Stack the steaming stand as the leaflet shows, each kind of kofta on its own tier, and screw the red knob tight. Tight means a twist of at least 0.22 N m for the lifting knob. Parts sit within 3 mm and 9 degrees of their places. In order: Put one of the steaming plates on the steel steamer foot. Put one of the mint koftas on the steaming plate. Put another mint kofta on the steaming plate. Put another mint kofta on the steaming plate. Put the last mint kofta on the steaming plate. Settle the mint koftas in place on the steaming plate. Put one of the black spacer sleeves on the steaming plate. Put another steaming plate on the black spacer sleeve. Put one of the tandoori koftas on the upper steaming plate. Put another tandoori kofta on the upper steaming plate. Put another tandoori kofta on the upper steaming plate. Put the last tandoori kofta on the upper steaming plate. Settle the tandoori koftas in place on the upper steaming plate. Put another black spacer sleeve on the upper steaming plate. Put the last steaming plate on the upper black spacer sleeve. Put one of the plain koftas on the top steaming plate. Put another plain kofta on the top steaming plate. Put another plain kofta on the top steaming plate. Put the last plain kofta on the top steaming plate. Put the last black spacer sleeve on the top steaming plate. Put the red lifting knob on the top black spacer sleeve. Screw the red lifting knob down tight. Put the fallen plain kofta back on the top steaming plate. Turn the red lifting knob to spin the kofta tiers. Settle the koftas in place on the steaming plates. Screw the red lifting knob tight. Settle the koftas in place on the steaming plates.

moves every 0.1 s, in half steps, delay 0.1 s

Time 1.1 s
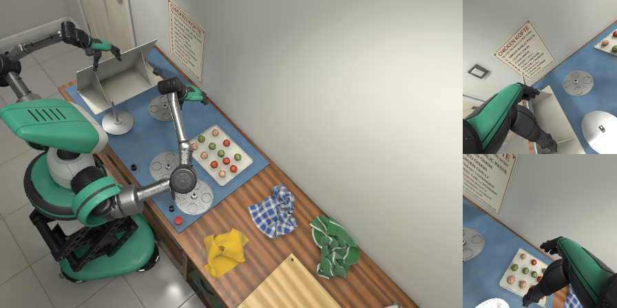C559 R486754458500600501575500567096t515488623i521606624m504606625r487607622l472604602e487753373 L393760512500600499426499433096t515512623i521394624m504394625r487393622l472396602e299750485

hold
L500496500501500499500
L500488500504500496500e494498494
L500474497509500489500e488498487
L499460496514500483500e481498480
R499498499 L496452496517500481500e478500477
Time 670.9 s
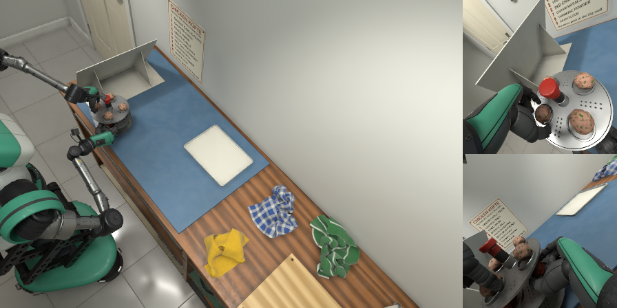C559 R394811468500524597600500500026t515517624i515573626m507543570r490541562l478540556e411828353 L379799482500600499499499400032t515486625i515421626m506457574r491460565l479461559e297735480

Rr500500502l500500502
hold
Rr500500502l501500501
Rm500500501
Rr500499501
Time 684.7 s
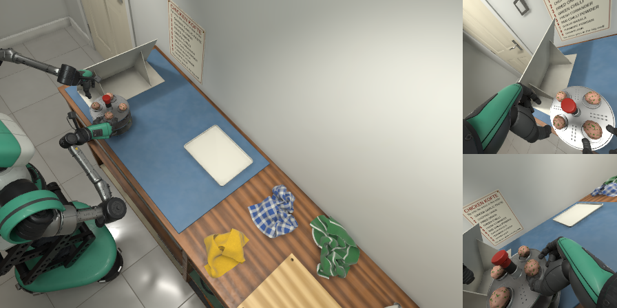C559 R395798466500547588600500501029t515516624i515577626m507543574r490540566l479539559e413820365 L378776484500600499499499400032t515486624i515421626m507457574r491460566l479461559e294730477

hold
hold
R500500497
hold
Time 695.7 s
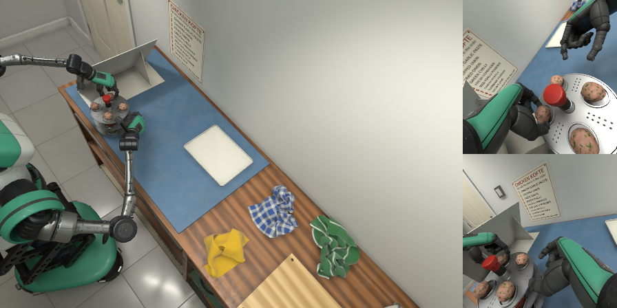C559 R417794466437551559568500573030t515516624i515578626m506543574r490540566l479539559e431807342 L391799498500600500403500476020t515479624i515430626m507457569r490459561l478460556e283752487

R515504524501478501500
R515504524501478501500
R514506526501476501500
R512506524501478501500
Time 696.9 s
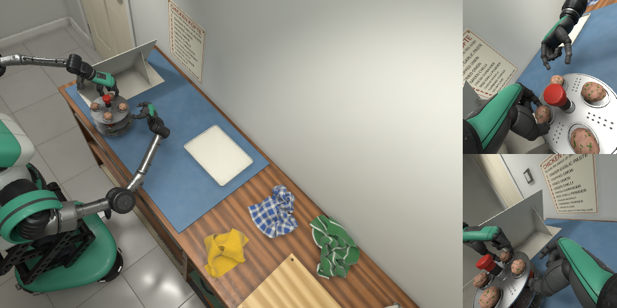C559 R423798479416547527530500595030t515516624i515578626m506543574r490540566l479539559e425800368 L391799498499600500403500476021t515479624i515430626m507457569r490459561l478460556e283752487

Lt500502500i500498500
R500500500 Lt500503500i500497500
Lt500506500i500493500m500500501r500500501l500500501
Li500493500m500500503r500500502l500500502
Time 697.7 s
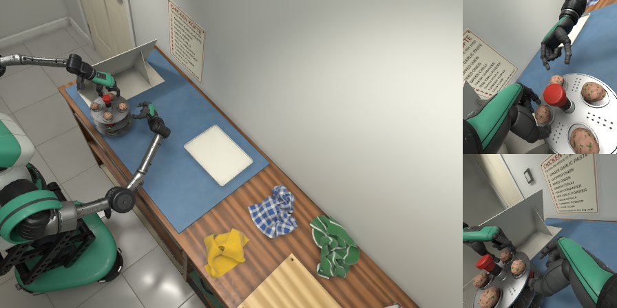C559 R424798479416547527531500595030t515516624i515578626m506543574r490540566l479539559e425800368 L391799498499600500403500476032t515486624i515421626m507457573r490460564l478460558e283752487

Lm499500501
Ll501501501
Lm500500501
hold
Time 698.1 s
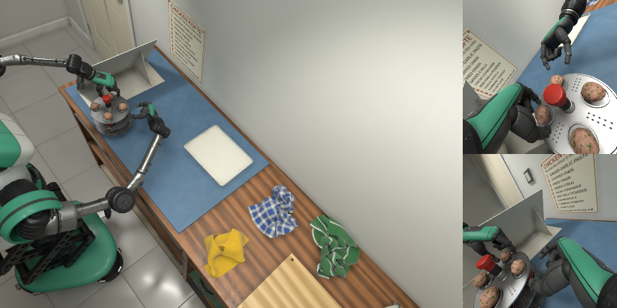C559 R424798479416547527531500595030t515516624i515578626m506543574r490540566l479539559e425800368 L391799498499600500403500476032t515486624i515421626m506457574r490460566l478460559e283752487

hold
hold
hold
hold
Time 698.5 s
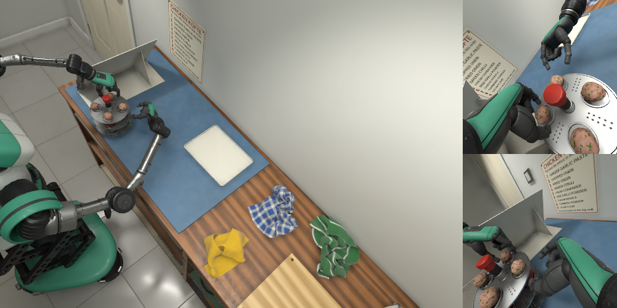C559 R424798479416547527531500595030t515516624i515578626m506543574r490540566l479539559e425800368 L391799498499600500403500476032t515486624i515421626m506457574r490460566l479461559e283752487

hold
hold
hold
hold
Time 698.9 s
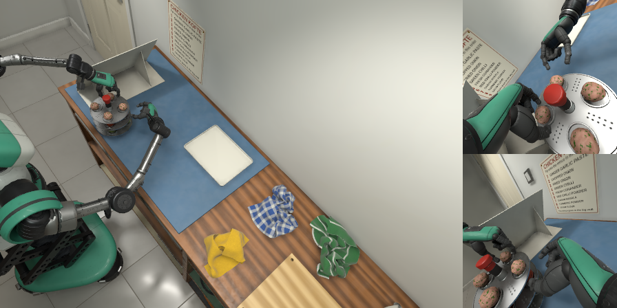C559 R424798479416547527531500595030t515516624i515578626m506543574r490540566l479539559e425800368 L391799498499600500403500476032t515486624i515421626m506457574r490460566l479461559e283752487

hold
hold
hold
hold
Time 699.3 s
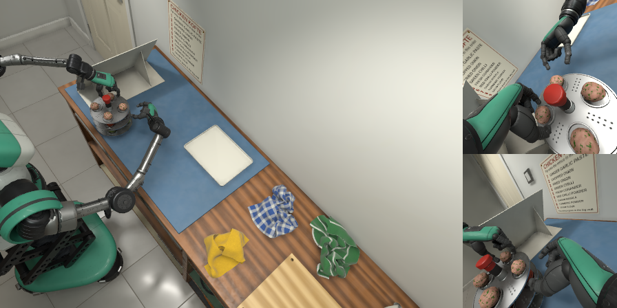C559 R424798479416547527531500595030t515516624i515578626m506543574r490540566l479539559e425800368 L391799498499600500403500476032t515486624i515421626m506457574r490460566l479461559e283752487

hold
hold
hold
hold
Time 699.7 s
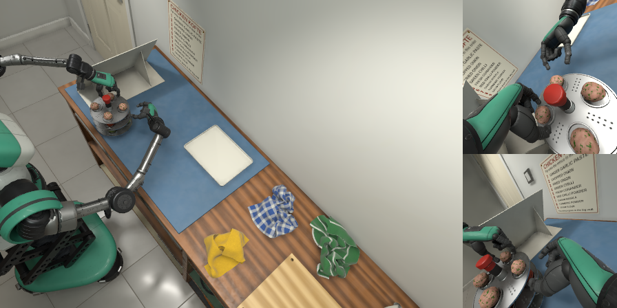C559 R424798479416547527531500595030t515516624i515578626m506543574r490540566l479539559e425800368 L391799498499600500403500476032t515486624i515421626m506457574r490460566l479461559e283752487

hold
hold
hold
hold
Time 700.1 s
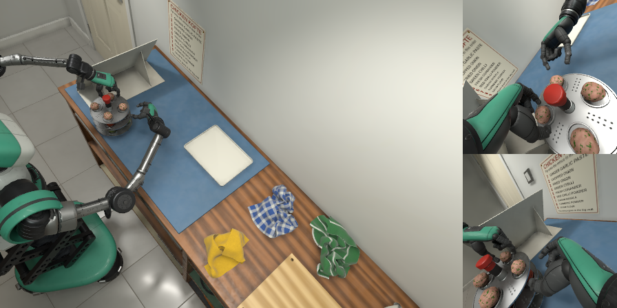C559 R424798479416547527531500595030t515516624i515578626m506543574r490540566l479539559e425800368 L391799498499600500403500476032t515486624i515421626m506457574r490460566l479461559e283752487

hold
hold
hold
hold
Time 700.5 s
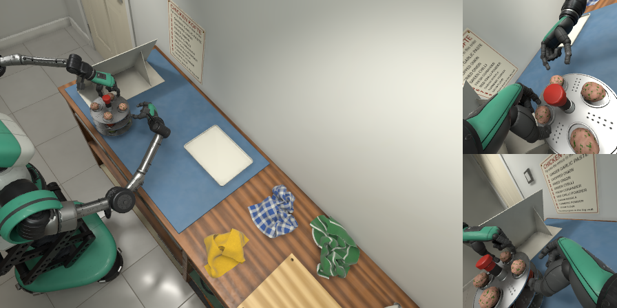C559 R424798479416547527531500595030t515516624i515578626m506543574r490540566l479539559e425800368 L391799498499600500403500476032t515486624i515421626m506457574r490460566l479461559e283752487

hold
hold
hold
hold
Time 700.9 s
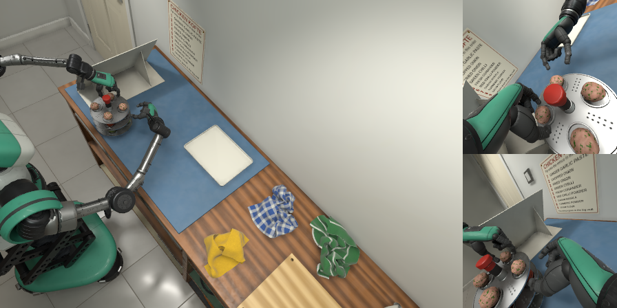C559 R424798479416547527531500595030t515516624i515578626m506543574r490540566l479539559e425800368 L391799498499600500403500476032t515486624i515421626m506457574r490460566l479461559e283752487

hold
hold
hold
hold
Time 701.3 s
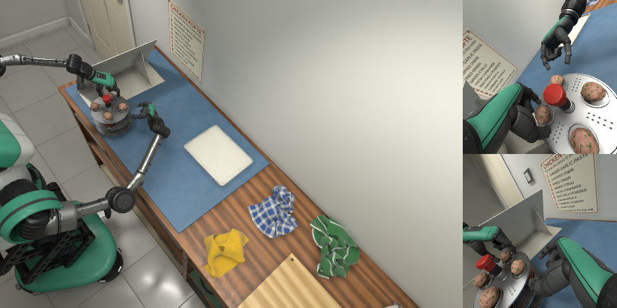C559 R424798479416547527531500595030t515516624i515578626m506543574r490540566l479539559e425800368 L391799498499600500403500476032t515486624i515421626m506457574r490460566l479461559e283752487

hold
hold
hold
hold
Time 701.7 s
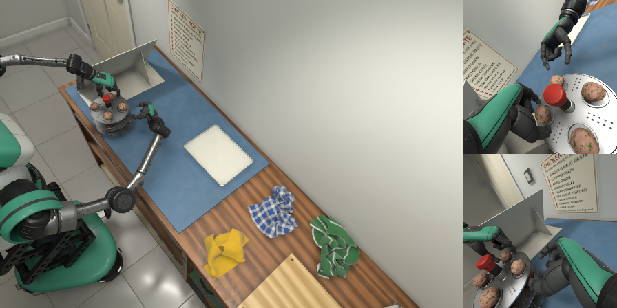C559 R424798479416547527531500595030t515516624i515578626m506543574r490540566l479539559e425800368 L391799498499600500403500476032t515486624i515421626m506457574r490460566l479461559e283752487

hold
hold
hold
hold
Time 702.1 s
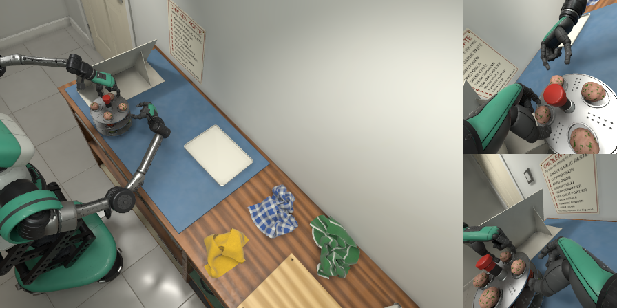C559 R424798479416547527531500595030t515516624i515578626m506543574r490540566l479539559e425800368 L391799498499600500403500476032t515486624i515421626m506457574r490460566l479461559e283752487

hold
hold
hold
hold
